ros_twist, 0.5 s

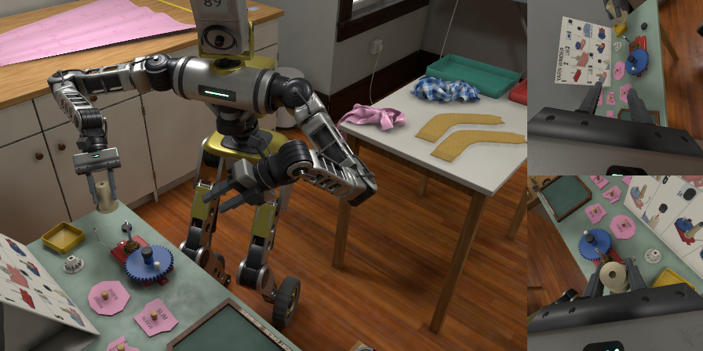R 455 -159 164, 50 46 -74, 67 -74 0, 35. L 475 182 271, 29 -76 -58, -50 39 -77, 46. Base. Camera 1176 589 931, -74 -31 -59, -39 92 0

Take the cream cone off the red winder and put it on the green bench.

right_twist: {linear: {x: -0.047, y: -0.128, z: -0.146}, angular: {x: 0.00, y: 0.00, z: 0.00}}
right_gripper: {position: 0.025}
left_twist: {linear: {x: 0.015, y: -0.113, z: -0.082}, angular: {x: 0.83, y: -0.63, z: -0.88}}
left_gripper: {position: 0.046}
cmd_vel: {linear: {x: 0.000, y: 0.000}, angular: {z: 0.000}}
